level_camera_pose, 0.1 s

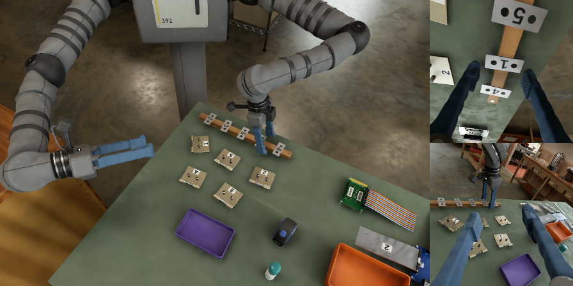R -178 574 398, 90 19 40, 43 -55 -71, 65. L 172 790 571, 25 96 -13, 45 0 89, 67. Camera 826, 0 81 58, 100 0 0
R456643350590519540543445429065 L543698393525596487545500589067

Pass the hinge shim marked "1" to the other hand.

R456643350591506540538450422065 L543700393525596487545500589067
